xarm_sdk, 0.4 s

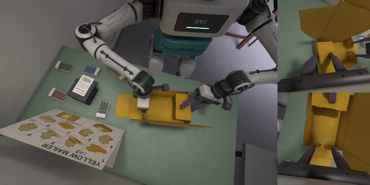R 459 -211 832, 2 6 -100, 100 -1 2, 70. L 466 11 829, 24 -44 -87, -6 -90 44, 57. Base. Camera 642 -226 1501, -34 -3 -94, -8 100 0
right.set_servo_cartesian([458.7, -210.7, 831.8, 178.9, -3.4, 89.4])
right.set_gripper_position(465)
left.set_servo_cartesian([465.8, 10.8, 828.8, 153.2, -13.9, 3.0])
left.set_gripper_position(376)
base.move(0.0, 0.0, 0.0)

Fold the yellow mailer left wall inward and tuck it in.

right.set_servo_cartesian([456.0, -212.8, 809.9, 180.3, -3.1, 89.6])
right.set_gripper_position(478)
left.set_servo_cartesian([500.6, -0.8, 804.1, 174.5, -24.9, 0.9])
left.set_gripper_position(342)
base.move(0.0, -0.1, 0.0)
